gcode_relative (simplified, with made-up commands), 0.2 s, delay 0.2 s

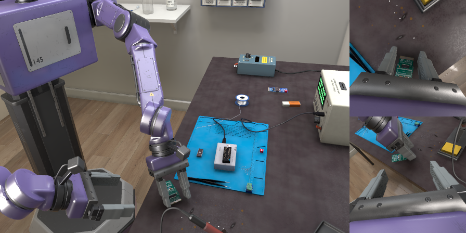R 606 -188 98, 38 79 -48, 90 -43 0, 94. L 675 -68 25, 41 -18 -89, -41 -91 0, 47. Camera 1009 -464 615, -53 64 -55, 79 62 -4

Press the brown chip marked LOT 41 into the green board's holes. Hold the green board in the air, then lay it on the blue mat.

T1 G91 G1 X4.2 Y18.1 Z-6.7
T2 G91 G1 X-9.1 Y30.9 Z8.8 A-0.1 B0.4 C6.7 S47.2
